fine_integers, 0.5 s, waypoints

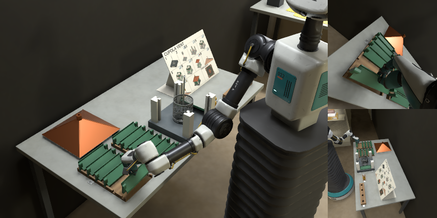R 514 -320 83, -18 -6 -98, 29 -96 0, 0, tips 15 39 124, 24 52 126, 6 54 125, -10 40 59, -21 40 54. Base. Camera 1013 698 1222, -44 -68 -58, -84 54 1
51391,-31984,8252,30632,4558,-2922,0,1466,3913,12434,2411,5151,12556,630,5352,12516,-963,4029,5936,-2106,3978,5396,0,0,0

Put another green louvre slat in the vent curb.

51370,-32069,9601,30685,4860,-2911,0,1588,5105,12036,2188,4559,12384,558,4975,12306,-962,4130,5649,-2128,4138,5116,3,0,5
